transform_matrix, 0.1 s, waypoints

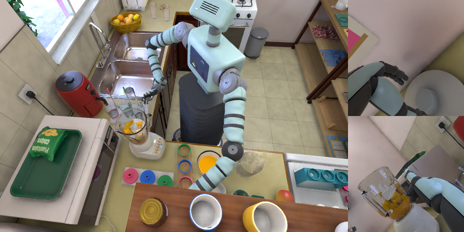R 366 -26 1111, 16 98 8, 97 -17 15, 0, tips 54 80 67, 19 68 88, 4 70 93. L 515 634 999, 1 -1 -100, -52 -85 0, 64, tips 13 -1 104, 18 -78 105, 4 -77 105. Base. Camera 507 640 2026, -20 -48 -85, -89 45 -5
right matrix: -0.161 0.974 0.157 0.366 -0.050 -0.167 0.985 -0.026 0.986 0.150 0.075 1.111; gripper: 0.000; thumb: 0.054 0.080 0.067; index: 0.019 0.068 0.088; middle: 0.004 0.070 0.093
left matrix: 0.852 -0.523 0.011 0.515 -0.523 -0.852 -0.009 0.634 0.014 0.002 -1.000 0.999; gripper: 0.064; thumb: 0.013 -0.001 0.104; index: 0.018 -0.078 0.105; middle: 0.004 -0.077 0.105
base: 0.000 0.000 0.000

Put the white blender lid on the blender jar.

right matrix: -0.154 0.975 0.158 0.366 -0.053 -0.168 0.984 -0.027 0.987 0.143 0.078 1.111
left matrix: 0.852 -0.523 0.012 0.514 -0.523 -0.852 -0.009 0.634 0.015 0.002 -1.000 1.000; middle: 0.004 -0.078 0.105
